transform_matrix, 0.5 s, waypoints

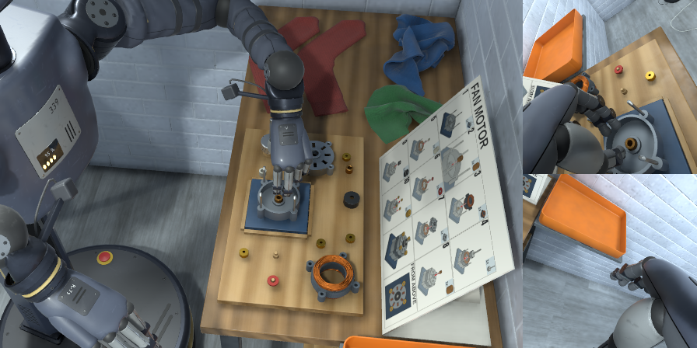R 404 -271 277, 0 0 -100, 100 0 0, 96, tips 15 -12 123, 21 106 124, 4 106 125, -13 107 122, -28 104 102. L 467 186 98, 0 -2 -100, -49 87 -2, 19, tips 15 -30 124, 23 -64 125, 6 -64 125, -10 -41 61, -22 -40 55. Camera 721 -523 1049, -24 58 -78, 92 38 0
right matrix: 0.000 1.000 -0.001 0.404 1.000 0.000 0.000 -0.271 0.000 -0.001 -1.000 0.277; gripper: 0.096; thumb: 0.015 -0.012 0.123; index: 0.021 0.106 0.124; middle: 0.004 0.106 0.125; ring: -0.013 0.107 0.122; little: -0.028 0.104 0.102
left matrix: -0.874 -0.485 -0.004 0.467 -0.485 0.874 -0.020 0.186 0.013 -0.016 -1.000 0.098; gripper: 0.019; thumb: 0.015 -0.030 0.124; index: 0.023 -0.064 0.125; middle: 0.006 -0.064 0.125; ring: -0.010 -0.041 0.061; little: -0.022 -0.040 0.055

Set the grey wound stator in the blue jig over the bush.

right matrix: -0.001 1.000 -0.001 0.404 1.000 0.001 0.000 -0.271 0.000 -0.001 -1.000 0.277
left matrix: -0.875 -0.485 -0.006 0.484 -0.485 0.874 -0.021 0.173 0.016 -0.016 -1.000 0.137; gripper: 0.078; thumb: 0.015 0.004 0.125; index: 0.023 -0.097 0.125; middle: 0.006 -0.096 0.125; ring: -0.010 -0.040 0.066; little: -0.021 -0.039 0.059
